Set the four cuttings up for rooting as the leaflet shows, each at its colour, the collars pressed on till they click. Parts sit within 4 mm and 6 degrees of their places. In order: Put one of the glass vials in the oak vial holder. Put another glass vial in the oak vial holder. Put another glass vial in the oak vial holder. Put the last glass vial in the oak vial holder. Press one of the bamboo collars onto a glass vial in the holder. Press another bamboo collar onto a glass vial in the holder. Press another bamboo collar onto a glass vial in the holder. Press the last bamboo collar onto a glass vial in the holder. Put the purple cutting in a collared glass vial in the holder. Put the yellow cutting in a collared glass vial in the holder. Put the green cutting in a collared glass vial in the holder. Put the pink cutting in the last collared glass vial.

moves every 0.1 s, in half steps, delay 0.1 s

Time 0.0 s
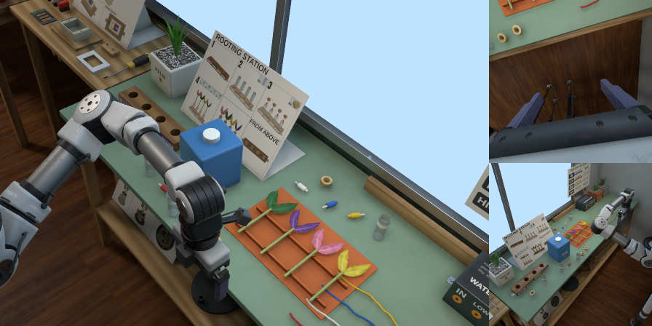C547 R493721379500600500565500424110e438681448

hold
R500494500
R500482500e500482500
R500466500e500464500
R500452500e500454500
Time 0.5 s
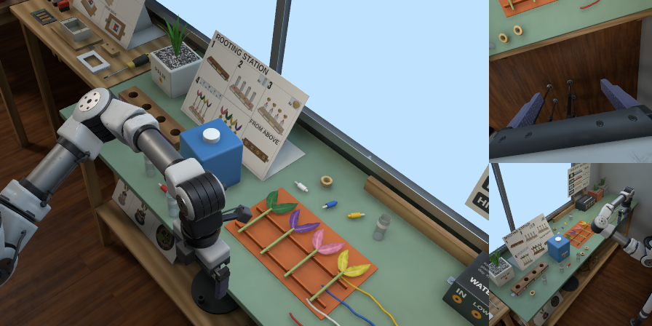C547 R494717379500600500565500424110e438677448

R500448500e500454498
R500454500e500458498
R500462500e500462500
R500470500e500464502
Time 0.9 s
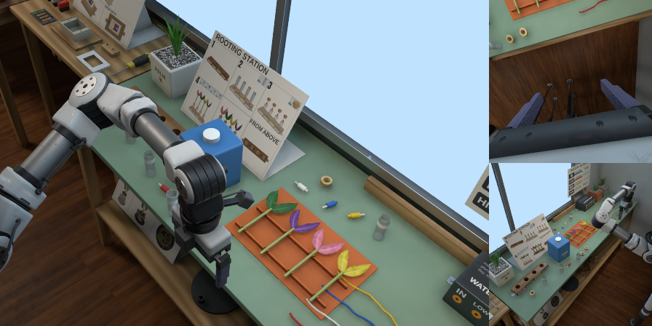C547 R494706379500600500565500424110e438668447

R500482500e501474504
hold
hold
R500500500
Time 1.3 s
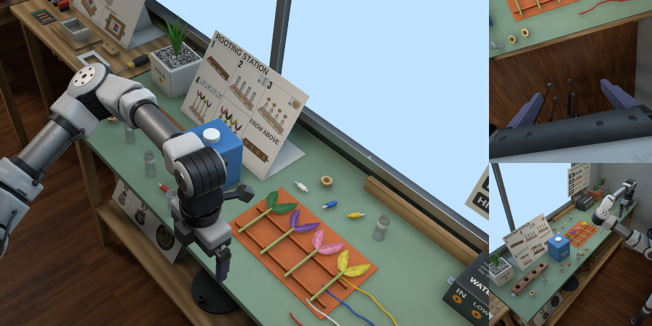C547 R493704379500600500565500424110e438665448

hold
hold
B503500500
B512498501
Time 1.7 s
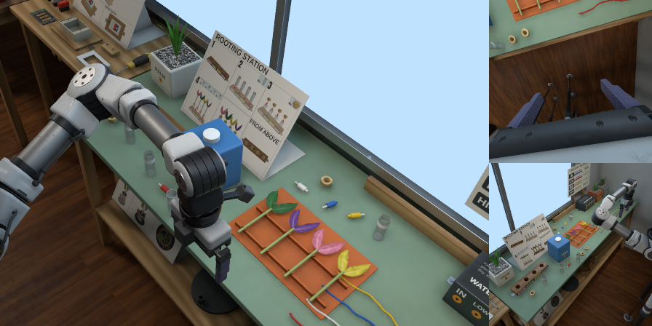C547 R494704379500600500565500424110e439665448

B524496501
B535495501
B545494502
B553492503
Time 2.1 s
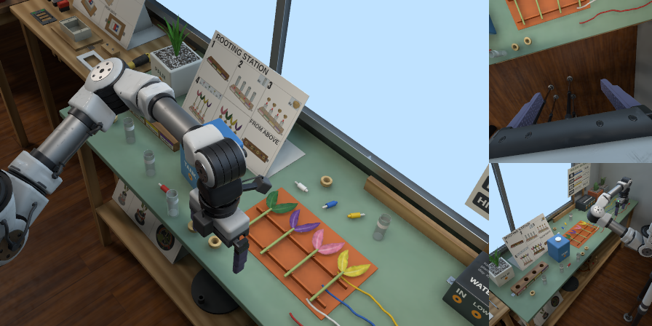C547 R505704387500600500566500425110e450665456

B559491503
B563491503
B564491503
B563491503
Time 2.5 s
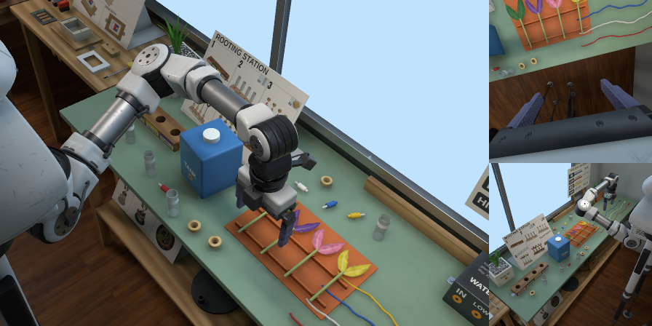C547 R525704401500600500566500425110e466665468

B560491502
B556491502
B548493502
B539494502
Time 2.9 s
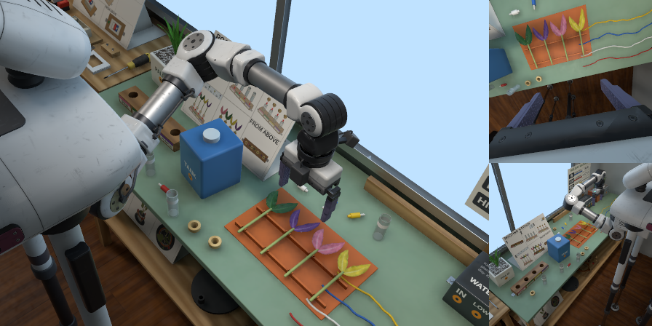C547 R549704418500600500567500426110e492665486

B529496502
B518497501
hold
hold
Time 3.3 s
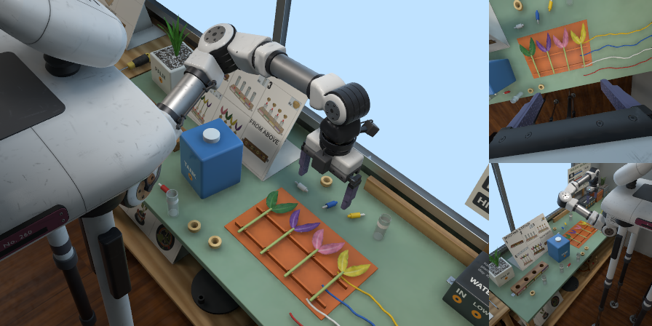C547 R556704423500600500567500426110e499665491

hold
hold
hold
hold
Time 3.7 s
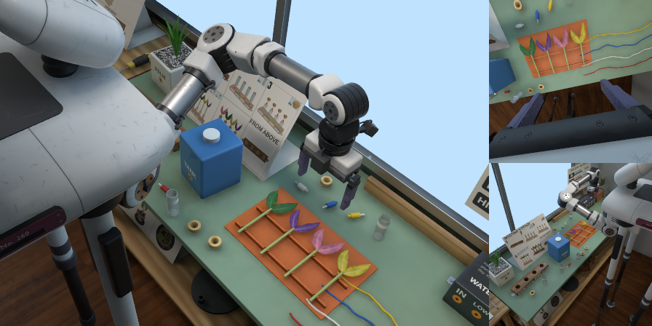C547 R556704423500600500567500426110e499665491

hold
R514514507500500500460
R532530518500500500460
R551548531500500500460
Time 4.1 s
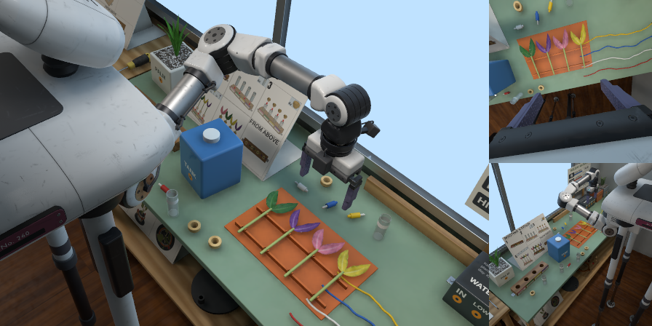C547 R559707425500600500567500426109e500666491

R567562538500500500460
R576572544500500500462
R583578549
R585580550
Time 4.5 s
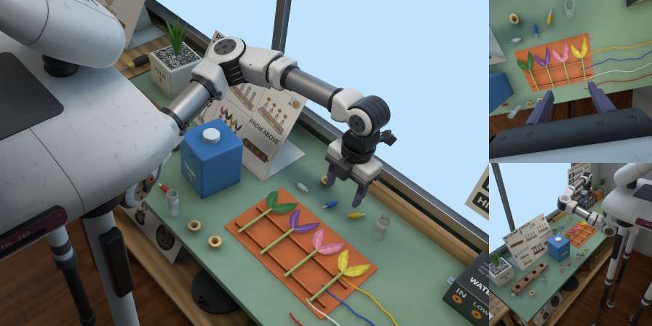C547 R575722434499600500567500426056e505676491

R585580550
R585580548
R585580548
R587580550
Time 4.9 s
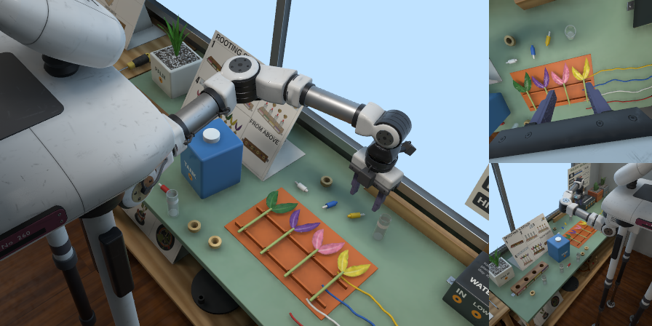C547 R593740445499600500567500426056e513686486

R585580550
R578574546
R571566541
R555550530
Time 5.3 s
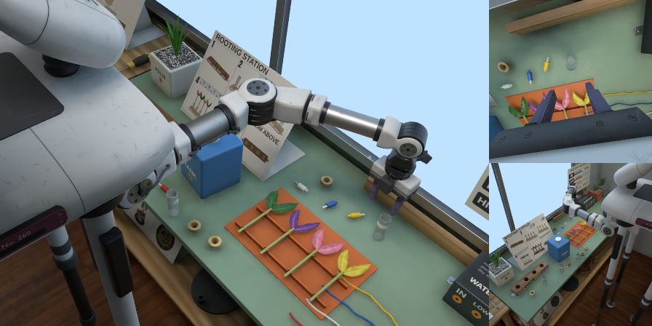C547 R608755454499600500567501426056e520693480

R536532519
R518514511
hold
hold
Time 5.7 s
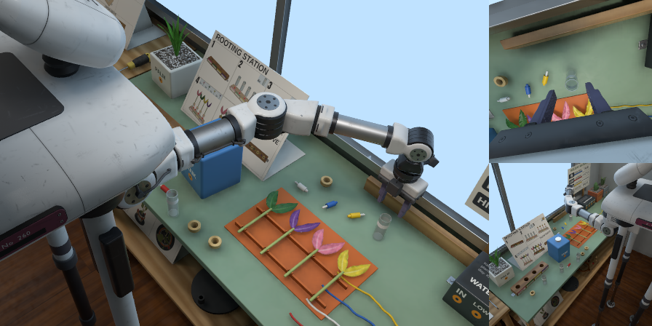C547 R615761458499600500567500426056e526697473

hold
R497520495500500498500
R494544489
R494564491
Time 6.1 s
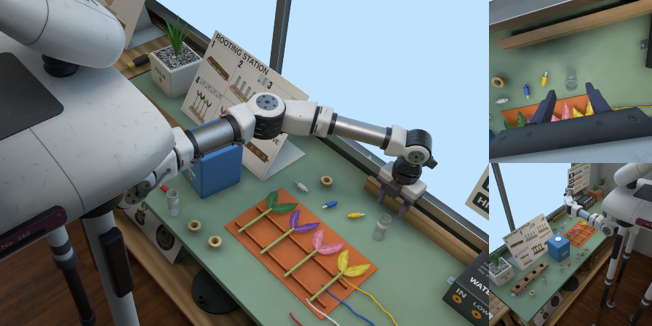C547 R614765457500600500567500426056e525700474

R497570496
R500564500
R502550500500500500460
R500528500500500500460
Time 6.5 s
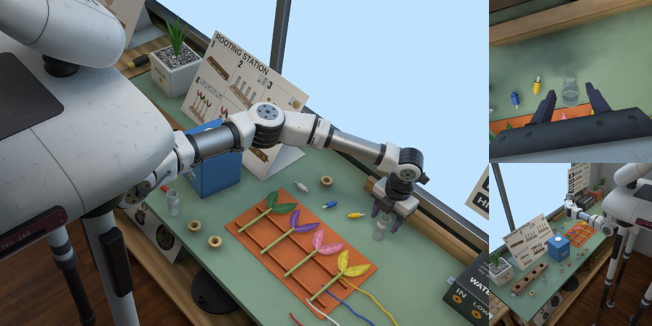C547 R614779456500600500567500426056e526706473

R500510500500500500460
hold
R500500500500500500460
R500500500500500500468
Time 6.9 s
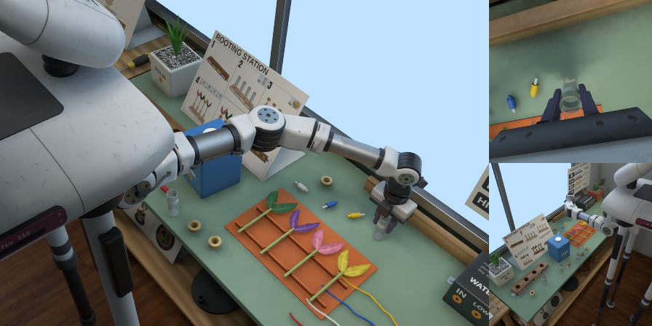C547 R613780456500600500567500426031e526707472

hold
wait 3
R500482500
R498464502
R490454510
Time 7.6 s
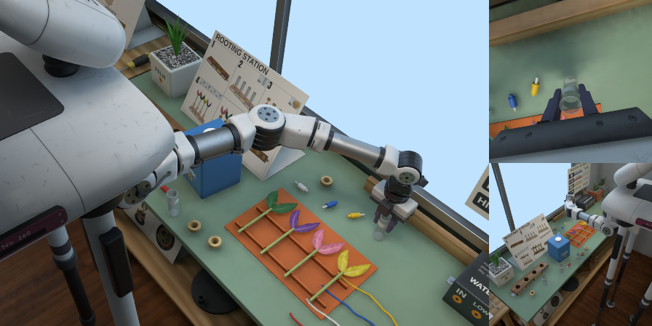C547 R613776457500600500567500426031e525705473

R480452520
R461446538
R444438554500500500500
R433434564
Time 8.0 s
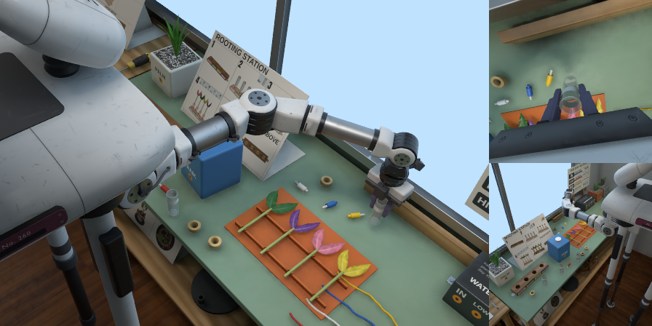C547 R607767463500600500567500426031e521700480

R430432569500502500500
R426432570502502500500
R426432570
R429432571
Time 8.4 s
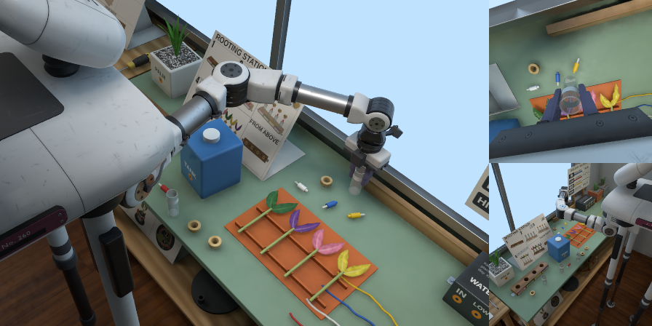C547 R590750479502600501566500425031e500690497

R429430571
R430426569
R434426566
R441428561
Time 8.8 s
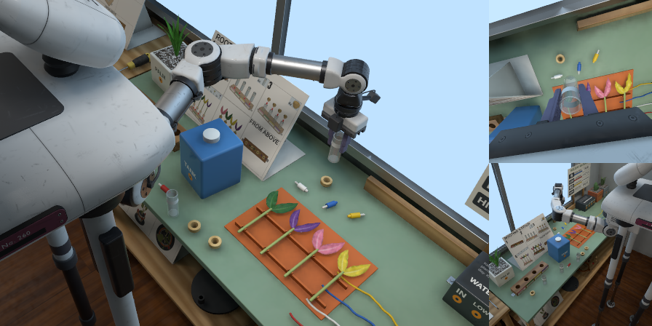C547 R576736492502600501566500425031e488684503

R451436553
R465452540
R477468527
R490482512
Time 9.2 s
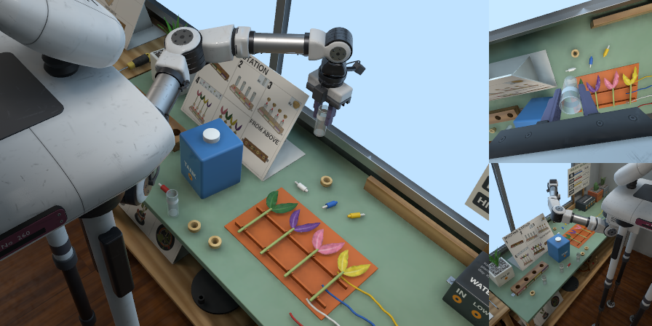C547 R566723503501600501566500425031e476677506

hold
R500500500
hold
B499501500
B496504500
